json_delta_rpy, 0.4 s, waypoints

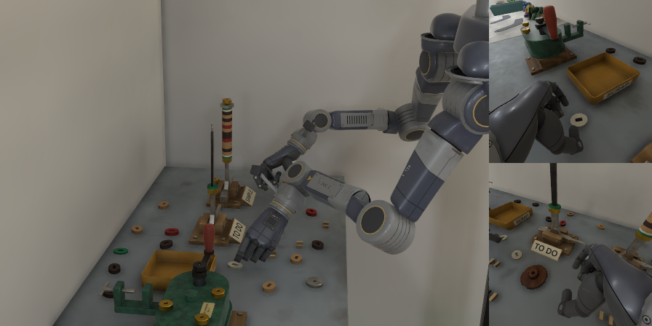R 499 -166 79, -5 50 -87, 100 9 -1, 25, tips 16 19 107, 16 74 107, 6 44 74, -10 41 66, -21 39 59. L 557 123 30, 49 -10 -87, -20 -98 0, 24, tips 16 -20 106, 17 -74 107, 6 -43 74, -10 -40 66, -22 -39 60. Base. Camera 369 1529 782, 12 -93 -34, -99 -13 1

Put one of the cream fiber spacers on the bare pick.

{"right": {"position": {"x": 0.6, "y": 1.4, "z": 0.3}, "grip": 0.25, "thumb": {"thumb_x": 0.0, "thumb_y": -0.7, "thumb_z": 0.3}, "index": {"index_x": 0.0, "index_y": -0.4, "index_z": 0.4}, "middle": {"middle_x": 0.0, "middle_y": -0.2, "middle_z": -0.4}, "ring": {"ring_x": 0.0, "ring_y": -0.1, "ring_z": -0.7}, "little": {"little_x": 0.2, "little_y": 0.0, "little_z": 0.1}}, "left": {"position": {"x": 17.4, "y": -3.6, "z": -30.9}, "rotation": {"roll": -0.4, "pitch": 0.1, "yaw": 2.6}, "thumb": {"thumb_x": -0.1, "thumb_y": 0.1, "thumb_z": 0.0}, "index": {"index_x": 0.0, "index_y": -0.2, "index_z": 0.1}, "middle": {"middle_x": 0.0, "middle_y": 0.5, "middle_z": 0.1}, "ring": {"ring_x": 0.0, "ring_y": 0.0, "ring_z": 0.1}, "little": {"little_x": 0.4, "little_y": 0.0, "little_z": -0.5}}, "base": {"forward": 0.1, "left": 0.0, "turn_left": 0.0}}
